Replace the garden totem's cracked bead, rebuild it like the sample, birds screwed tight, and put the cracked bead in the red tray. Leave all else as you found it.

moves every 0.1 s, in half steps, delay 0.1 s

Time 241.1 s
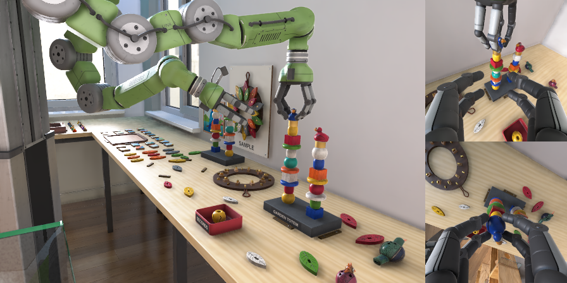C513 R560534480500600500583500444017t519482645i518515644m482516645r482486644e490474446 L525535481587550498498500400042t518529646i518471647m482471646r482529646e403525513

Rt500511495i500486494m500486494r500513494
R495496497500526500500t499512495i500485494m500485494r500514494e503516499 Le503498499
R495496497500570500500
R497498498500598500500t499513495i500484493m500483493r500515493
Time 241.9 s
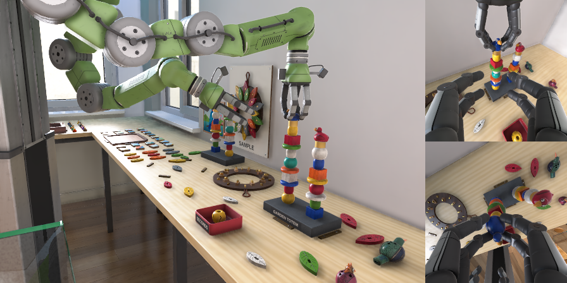C513 R560534480500600500501500400016t519482645i518514644m482515645r482487644e491481446 L525535481587550498498500400042t518529646i518471647m482471646r482529646e403525513

R497496498500610500500t500513495i500485494m500483493r500514494
R497496498500610500500t500512495i500486494m500485493r500513494
R497498498500610500500t500513494i500484493m500483492r500514493
R497496498500610500500t500516494i500481492m500480491r500518492
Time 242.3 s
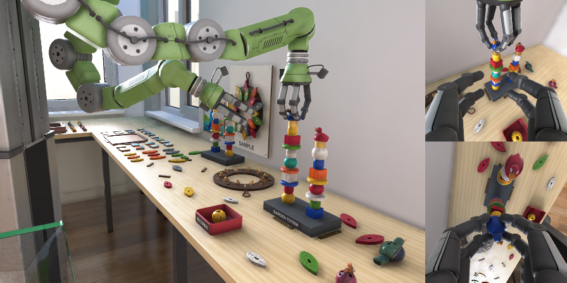C513 R560534480500600500420500440016t519482645i518514644m482516645r482487644e492486446 L525535481587550498498500400042t518529646i518471647m482471646r482529646e403525513

R497496498500610500500t500517492i500478489m500477489r500520490
R497496498500610500500t499519492i500477489m500476488r500522489
R497496498500610500500r500521489
R496496499500610500500
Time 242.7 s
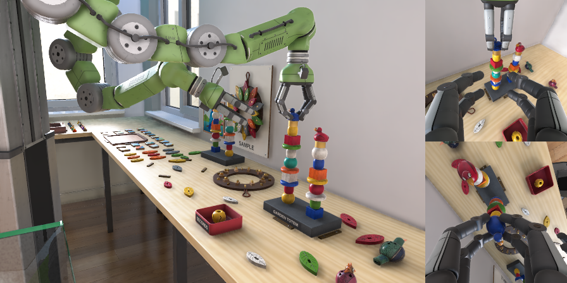C513 R560534480500600500402500519015t518483645i518514644m482515645r482488644e492489447 L525535481587550498498500400042t518529646i518471647m482471646r482529646e403525513

R496496499499610497500
R497498498500496500500
hold
hold
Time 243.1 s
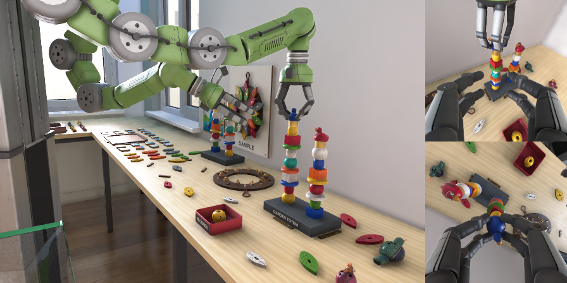C513 R560534480499600500407499537015t519483645i518514644m482515644r482488644e492489447 L525535481587550498498500400042t518529646i518471647m482471646r482529646e403525513

hold
hold
R497498498500506500500
R497498498500514500500
R497498498500518500500
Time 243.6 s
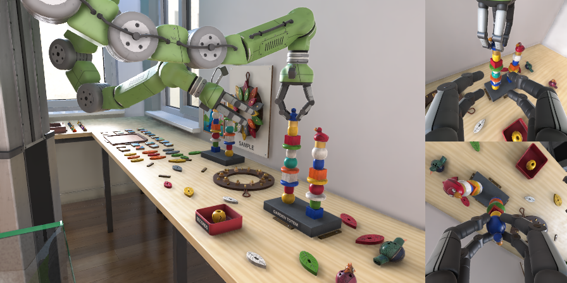C513 R560534480499600500409499540015t519483645i518514644m482515644r482488644e493489447 L525535481587550498498500400042t518529646i518471647m482471646r482529646e403525513

R497498498501518498500t500515493i500479490m500479491r500518491
R497498498501518498500t500518492i500477488m500476489r500521489
R497498498500496500500
hold
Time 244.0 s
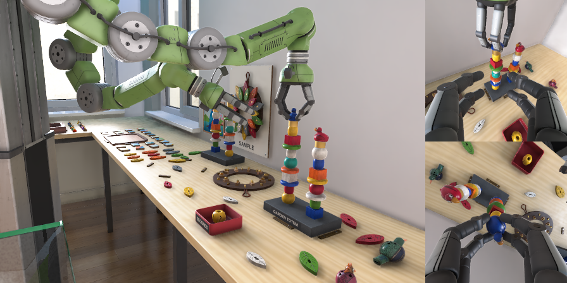C513 R560534480500600500413500550015t519483645i518514644m482515645r482488644e493490447 L525535481587550498498500400042t518529646i518471647m482471646r482529646e403525513

Rm500477489
hold
hold
R497498498500508500500
R497498498500516500500t499515493i500480490m500481491r500518491
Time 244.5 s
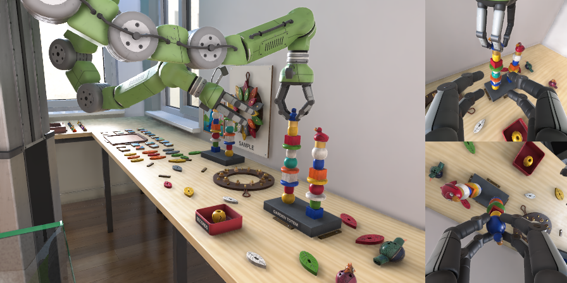C513 R560534480500600500411500546015t519483645i518514644m482515645r482488644e493489447 L525535481587550498498500400042t518529646i518471647m482471646r482529646e403525513

R497498498500518500500t499512495i500484493m500485494r500514494
R497498498500518500500t499515493i500481491m500481492r500517492
R497498498500520500500t500518492i500479489m500478490r500519490
R497498498500520500500t500519491i500477488m500476489r500521489
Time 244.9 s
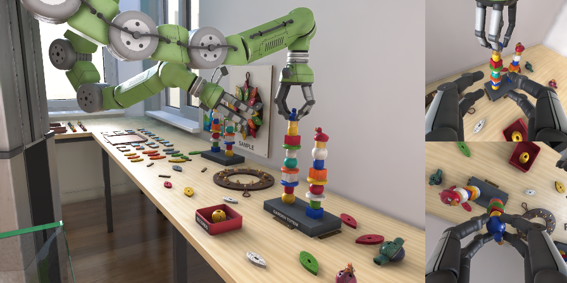C513 R560534480499600500418499557015t518482645i518514644m482516645r482488644e493489447 L525535481587550498498500400042t518529646i518471647m482471646r482529646e403525513

R497498498500518500500
R497498498500520500500
R497498498500520500500
R497498498500520500500
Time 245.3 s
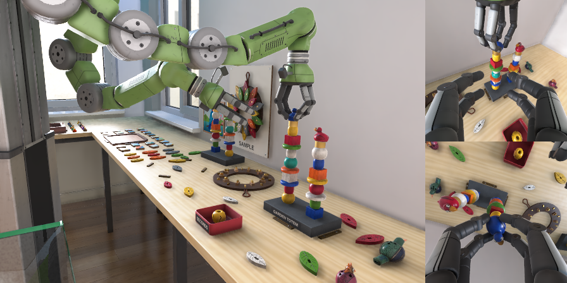C513 R560534480499600500426499568015t519483645i518514644m482515645r482489644e493490447 L525535481587550498498500400042t518529646i518471647m482471646r482529646e403525513

R497498498498520499500
R497498498498520499500
R497498498500520500500
R497498498500518500500
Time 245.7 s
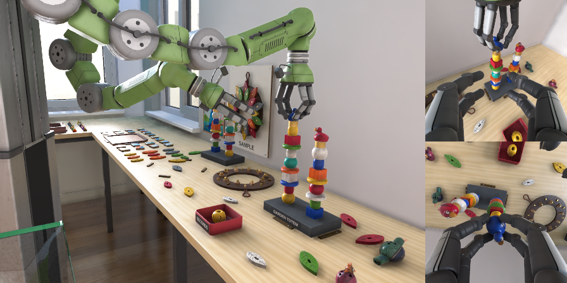C513 R560534480499600500438500578015t519483645i518514644m482515645r482489644e493490447 L525535481587550498498500400042t518529646i518471647m482471646r482529646e403525513

R497498498500512500500
hold
hold
R497498498500508500500
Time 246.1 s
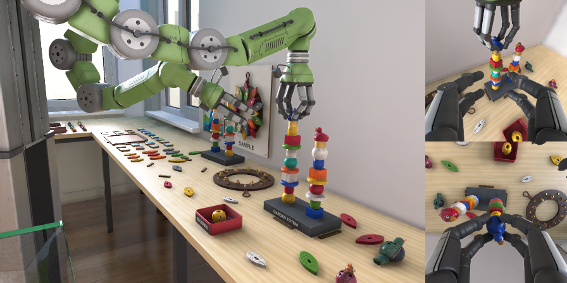C513 R560534480499600500443500582015t519483645i518514644m482515645r482489644e493490447 L525535481587550498498500400042t518529646i518471647m482471646r482529646e403525513

R497498498500516500500
R497498498500522500500
R497498498500520500500
R497498498500492500500
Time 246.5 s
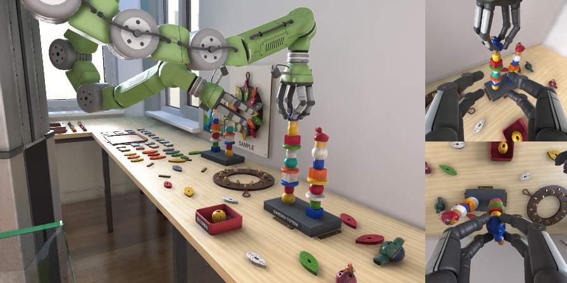C513 R560534480499600500452499588015t518482645i518513644m482516645r482489643e493490447 L525535481587550498498500400042t518529646i518471647m482471646r482529646e403525513

hold
hold
hold
hold
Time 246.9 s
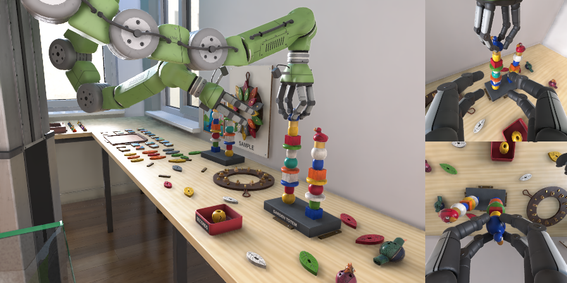C513 R560534480499600500448499585016t519482645i518514644m482515645r482488644e493490447 L525535481587550498498500400042t518529646i518471647m482471646r482529646e403525513

Rt500509497i500488495m500488496r500511495
Rt500501500i500499500m500499500r500501500
Rt500499500i500501500m500501500r500499500
Rt500499500i500501500m500501500r500499500
Rt500499500i500502500m500501500r500499500
Rt500498500i500503500m500502500r500498500
Rt500490500i500513501m500511500r500487501
Rt499487500i500517502m500516501r500481502
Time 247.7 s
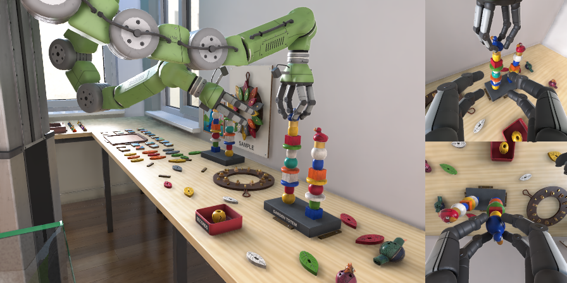C513 R560534480499600500448499585026t519477646i518519645m482520645r482483644e493490447 L525535481587550498498500400042t518529646i518471647m482471646r482529646e403525513

Rt500491501m500512501r500482502
Rt500498500i500506501m500505501r500492501
R497488498t500497500i500505500m500505500r500495500
R497474498t500492500i500509500m500509500r500492500
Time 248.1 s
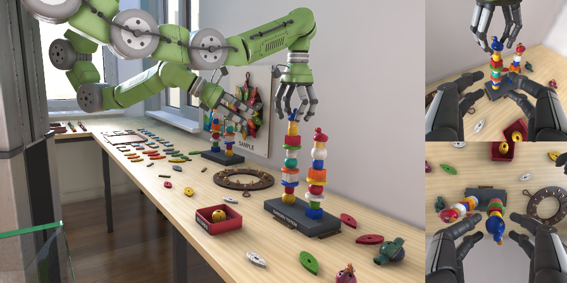C513 R560533480499600500448499585048t519468646i518532646m482532646r482467646e493490447 L525535481587550498498500400042t518529646i518471647m482471646r482529646e403525513

R498454492t500491500m500509500
R503436481
R512438460t500498500
R523462431
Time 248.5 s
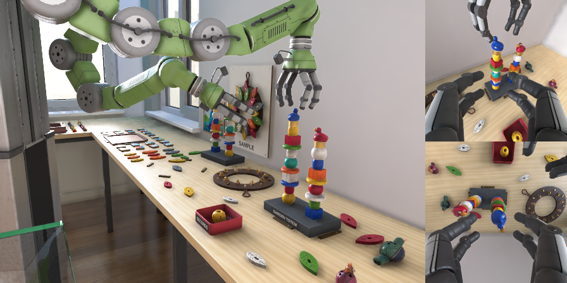C513 R562522476499600500448499585064t519460646i518540646m482540646r482460646e495483445 L525535481587550498498500400042t518529646i518471647m482471646r482529646e403525513

R528482413
R528490413498500499500
R523494426
R515496450
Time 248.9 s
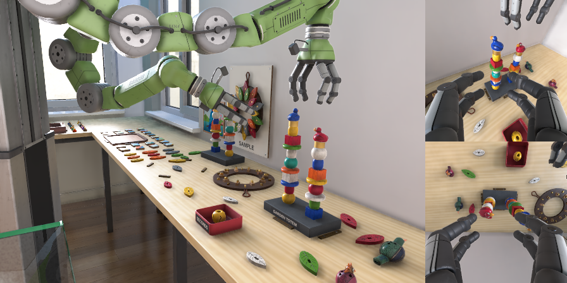C513 R568519458500600500448500585065t519459646i518540646m482540646r482460646e498480436 L525535481587550498497500400042t518529646i518471647m482471646r482529646e403525513

R506496473
hold
hold
R496500499
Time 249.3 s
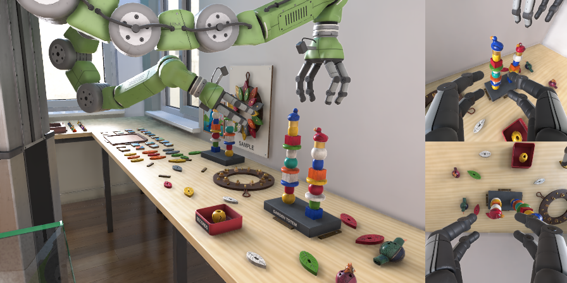C513 R569519455500600500448500585065t519459646i518540646m482540646r482460646e499480434 L525535481587550498498500400042t518529646i518471647m482471646r482529646e403525513

hold
hold
hold
hold
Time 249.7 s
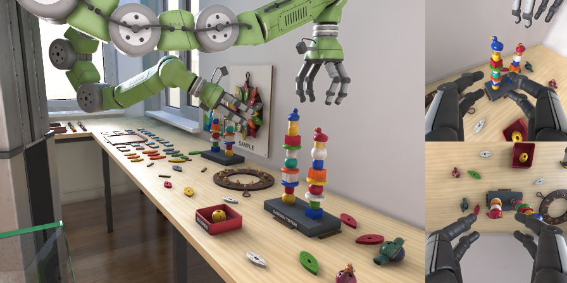C513 R570519455500600499448500585065t519459646i518540646m482540646r482460646e499480434 L525535481587550498498500400042t518529646i518471647m482471646r482529646e403525513

hold
hold
hold
hold
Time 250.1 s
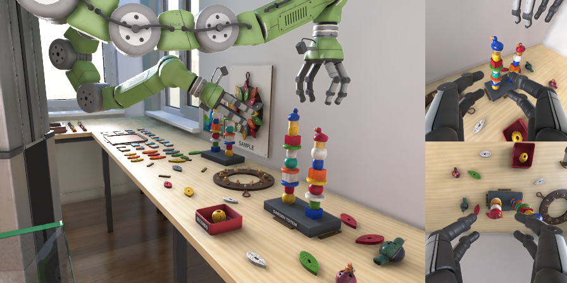C513 R569519455500600499448500585065t519459646i518540646m482540646r482460646e499480434 L525535481587550498498500400042t518529646i518471647m482471646r482529646e403525513

hold
hold
hold
hold
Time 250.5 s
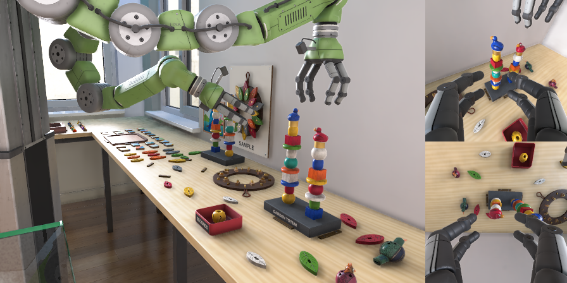C513 R569519455500600499448500585065t519459646i518540646m482540646r482460646e499480434 L525535481587550498498500400042t518529646i518471647m482471646r482529646e403525513

done
